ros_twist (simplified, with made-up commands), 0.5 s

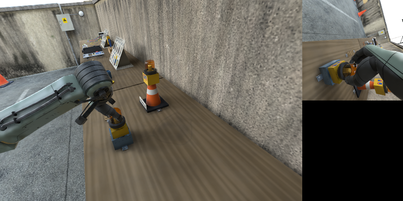R 624 235 152, 36 23 -90, -57 82 -2, 47, tips 20 21 149, 31 87 150, 8 87 150, -13 51 67. Base. Camera 699 -263 503, 14 83 -53, 97 -22 -9

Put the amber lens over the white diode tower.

twist: {linear: {x: -0.001, y: 0.000, z: -0.002}, angular: {x: 0.00, y: 0.00, z: 0.00}}
gripper: {position: 0.048}
thumb: {thumb_x: -0.001, thumb_y: -0.037, thumb_z: 0.005}
index: {index_x: 0.002, index_y: 0.018, index_z: 0.003}
middle: {middle_x: 0.001, middle_y: 0.018, middle_z: 0.006}
ring: {ring_x: 0.000, ring_y: 0.000, ring_z: 0.000}
cmd_vel: {linear: {x: 0.000, y: 0.000}, angular: {z: 0.000}}
